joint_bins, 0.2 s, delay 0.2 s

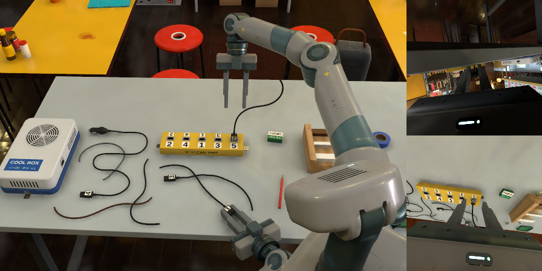R joints 107 49 -122 45 -49 103 48, 629 -528 928, -26 37 -89, -81 -58 0, 48. L joints 23 -7 -85 119 -43 -91 54, 429 -228 818, 89 -35 -28, 37 93 0, 21. Torso joints 595. Camera -11 384 1836, 47 -55 -69, -77 -63 -3

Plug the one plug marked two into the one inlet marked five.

128 128 128 128 128 128 128 96 128 129 128 128 128 129 129 73 128
